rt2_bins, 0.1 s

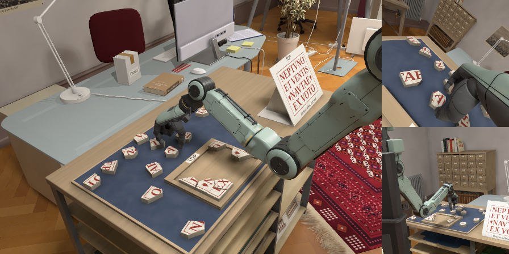R 672 -235 68, 0 0 -100, 99 -13 0, 36, tips 19 18 149, 19 94 150, 8 52 90, -13 49 79. Base. Camera 276 681 777, 27 -79 -55, -96 -29 -5

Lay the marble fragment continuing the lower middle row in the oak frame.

0 128 128 124 128 128 128 175 128 128 128 128 128 128 128 128 128 128 128 128 128 128 128
